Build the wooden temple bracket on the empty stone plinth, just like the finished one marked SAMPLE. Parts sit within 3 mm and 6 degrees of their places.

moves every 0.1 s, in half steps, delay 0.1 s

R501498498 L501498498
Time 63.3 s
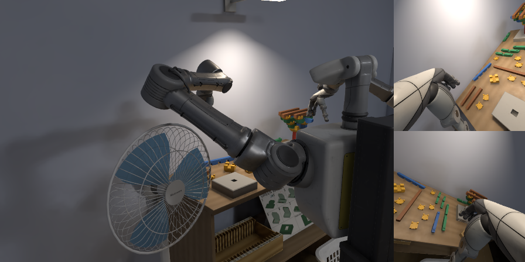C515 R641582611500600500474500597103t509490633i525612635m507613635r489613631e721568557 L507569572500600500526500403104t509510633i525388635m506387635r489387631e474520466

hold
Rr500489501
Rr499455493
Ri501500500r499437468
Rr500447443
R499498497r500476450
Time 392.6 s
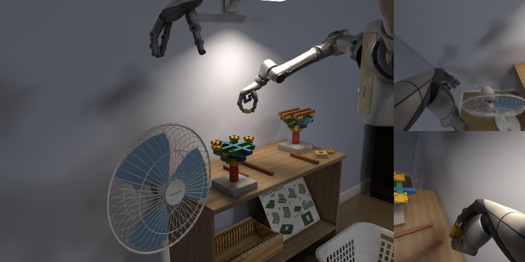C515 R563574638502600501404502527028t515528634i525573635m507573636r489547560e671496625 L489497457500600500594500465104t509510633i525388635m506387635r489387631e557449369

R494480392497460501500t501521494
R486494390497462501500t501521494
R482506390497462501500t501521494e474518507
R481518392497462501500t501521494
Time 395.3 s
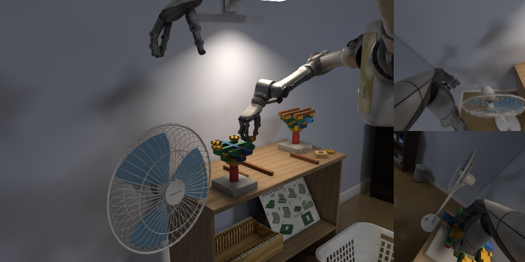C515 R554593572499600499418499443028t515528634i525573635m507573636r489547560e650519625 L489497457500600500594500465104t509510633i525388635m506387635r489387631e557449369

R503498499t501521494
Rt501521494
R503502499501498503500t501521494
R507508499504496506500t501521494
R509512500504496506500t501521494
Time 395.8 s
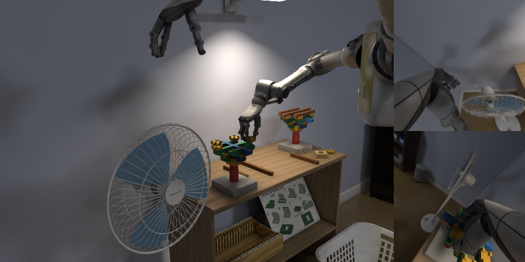C515 R554593572498600500419498442028t515528634i525573635m507573636r489547560e651519625 L489497457500600500594500465104t509510633i525388635m506387635r489387631e557449369

R506508501t501521494
R503506499t501521494
R501508498t501521494
R501508498t501521494
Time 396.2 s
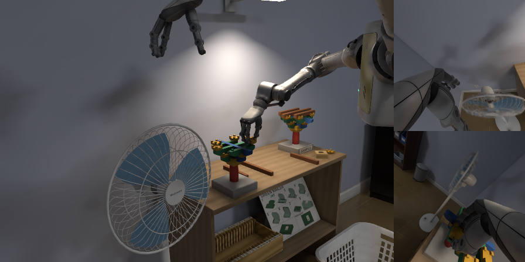C515 R555595572496600501419497441028t515528634i525573635m507573636r489547560e652521625 L489497457500600500594500465104t509510633i525388635m506387635r489387631e557449369

R503506499t501521494
R503506499t501521494
R503506499t501521494
Rt501521494
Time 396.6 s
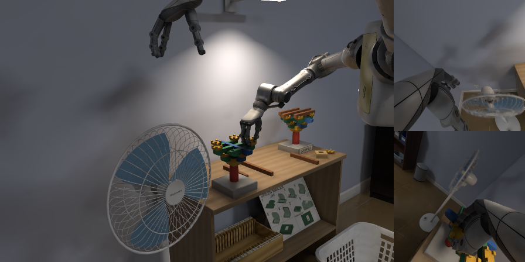C515 R555597572496600501419497441028t515528634i525573635m507573636r489547560e652522625 L489497457500600500594500465104t509510633i525388635m506387635r489387631e557449369

Rt501521494
Rt501521494
Rt501521494
Rt500521494
Rt500511497i500495499m499494498
Rt500501500i500499500m500499500
R501500498t500499500i500501500m500501500
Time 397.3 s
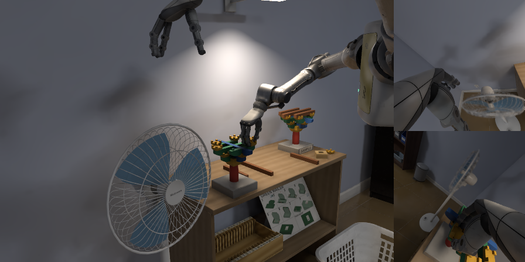C515 R555597572496600501419497441029t515528634i526573635m507573636r489547560e652522625 L489497457500600500594500465104t509510633i525388635m506387635r489387631e557449369

hold
Ri500501500m500501500
Rt500500499i500502500m500501500
Rt499496500i500505500m500506500
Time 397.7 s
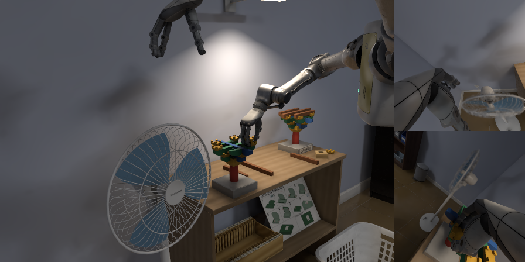C515 R555598572496600501419497441032t514526634i526574635m507574636r489547560e652522625 L489497457500600500594500465104t509510633i525388635m506387635r489387631e557449369

Rt499495500i500505500r500498505
Rt499496500
Rt500499500i500501500r500499506
R504492497r500499506
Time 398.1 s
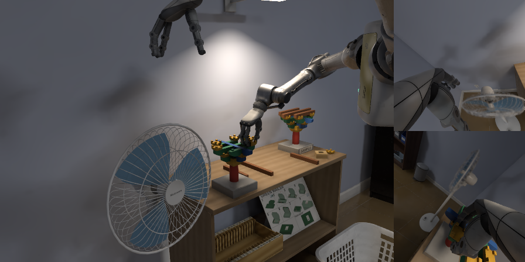C515 R555598572496600501419497441042t514521634i526580635m507580636r489545564e652522625 L489497457500600500594500465104t509510633i525388635m506387635r489387631e557449369

R502478496
R505462503r500499504
R517448511r500499502
R538456526499500502500
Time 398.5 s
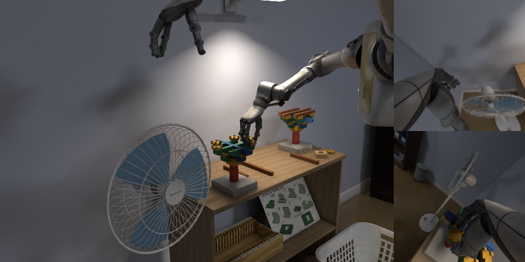C515 R555594572496600501419497441042t514522634i526580635m507580636r489544570e652519625 L489497457500600500594500465104t509510633i525388635m506387635r489387631e557449369

R568480548496504503500
R587506562495512502500
R592522566493522501500
R590534566494530499500
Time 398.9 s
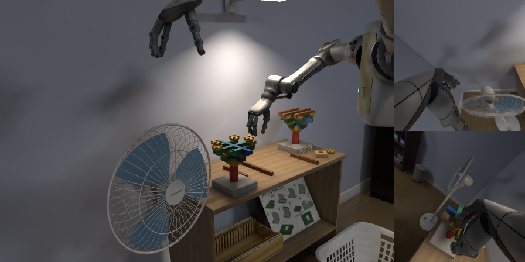C515 R567589581494600499417495444042t514522634i526580635m507580636r489543571e666506626 L489497457500600500594500465104t509510633i525388635m506387635r489387631e557449369

R588538565494532499500
R585540558494530499500
R578536550496528498500
R574536544496526498500
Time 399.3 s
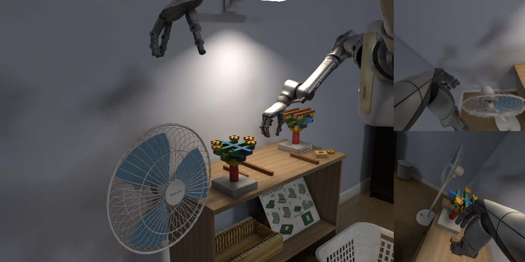C515 R585596595494600495407493464042t514522634i526580635m507580636r489543571e682498622 L489497457500600500594500465104t509510633i525388635m506387635r489387631e557449369

R574536544496526498500
R574534544496528498500
R580536545497530496500
R589540549497534496500
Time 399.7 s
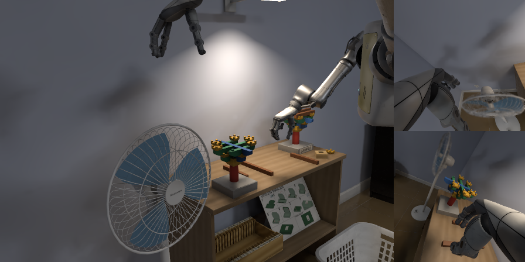C515 R600604605494600493402493483042t514522634i526580635m507580636r489543571e696501618 L489497457500600500594500465104t509510633i525388635m506387635r489387631e557449369

R595542552499536497500
R597544551500538496500
R592546553500538496500
R587546555500538496500
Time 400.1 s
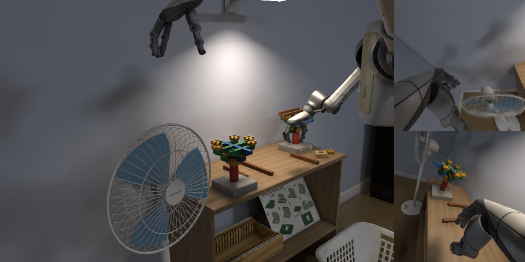C515 R620612617495600493400495509042t514522634i526580635m507580636r489543571e714508608 L489497457500600500594500465104t509510633i525388635m506387635r489387631e557449369

R584546560500540496500
R580546563500540496500
R579544566501540498500
R577538565503540499500
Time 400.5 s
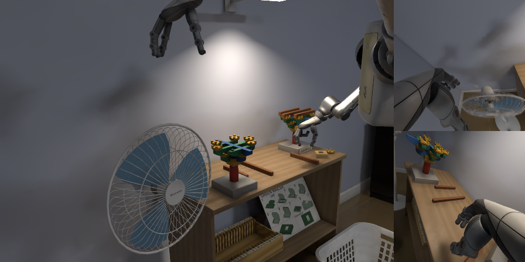C515 R637622630495600493407498536042t514522634i526580635m507580636r489543571e725517598 L489497457500600500594500465104t509510633i525388635m506387635r489387631e557449369

R577534565503540499500
R577532565501540498500
R576528567503540499500
R576524567502540501500
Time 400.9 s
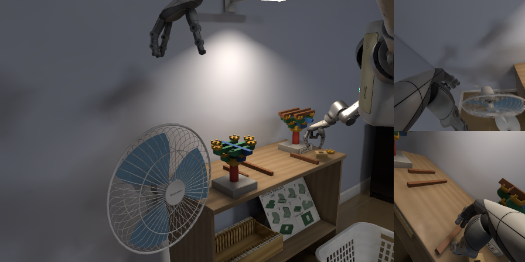C515 R654630645494600495421498561042t514522634i526580635m507580636r489543571e731525590 L489497457500600500594500465104t509510633i525388635m506387635r489387631e557449369

R576524567502540501500
R576524567502540501500
R575524565504540502500
R575522565503540504500
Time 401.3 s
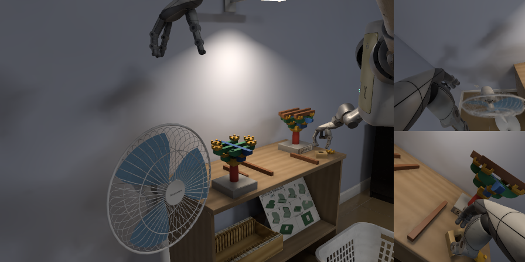C515 R670635660492600498442497582042t514522634i526580635m507580636r489543571e732533585 L489497457500600500594500465104t509510633i525388635m506387635r489387631e557449369

R571522560501536503500
R559520552501530503500
R545520540502524501500
R530522529502516501500
